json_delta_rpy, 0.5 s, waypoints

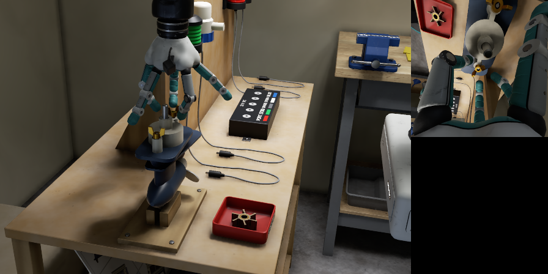R 581 -40 223, 2 -2 -100, 77 -63 3, 50, tips 0 -33 147, 109 -35 132, 19 27 146, -20 27 146, -113 -37 129. Base. Camera 278 882 606, 22 -88 -42, -97 -25 2

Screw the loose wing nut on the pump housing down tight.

{"arm": {"position": {"x": 21.1, "y": -1.1, "z": 1.8}, "rotation": {"roll": 1.0, "pitch": 1.0, "yaw": 0.5}, "thumb": {"thumb_x": 0.0, "thumb_y": -0.3, "thumb_z": 0.0}, "index": {"index_x": 4.0, "index_y": -1.1, "index_z": -4.0}, "middle": {"middle_x": 0.1, "middle_y": 0.3, "middle_z": 0.0}, "ring": {"ring_x": -0.1, "ring_y": 0.2, "ring_z": 0.0}, "little": {"little_x": -0.2, "little_y": 0.0, "little_z": -0.2}}, "base": {"forward": 0.0, "left": -0.1, "turn_left": 0.0}}
